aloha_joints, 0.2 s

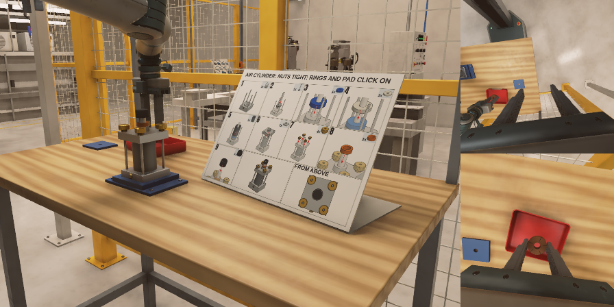R joints 78 4 -93 57 -99 80 55, 716 8 910, 0 0 -100, -3 -100 0, 47. L joints 117 57 -93 98 -72 107 -136, 560 384 1296, -1 -1 -100, -1 100 -1, 70. Torso joints 813. Base. Camera -100 -953 1140, 76 60 -24, 62 -79 -1
[2.048, 0.991, -1.622, 1.713, -1.251, 1.872, -2.369, 0.55, 1.353, 0.078, -1.621, 0.995, -1.721, 1.397, 0.964, 0.37, 0.813, 0.000, 0.000, 0.000]

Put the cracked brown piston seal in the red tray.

[2.048, 0.991, -1.622, 1.713, -1.251, 1.872, -2.369, 0.55, 1.311, 0.059, -1.635, 0.941, -1.739, 1.356, 0.938, 0.29, 0.813, 0.000, 0.000, 0.000]
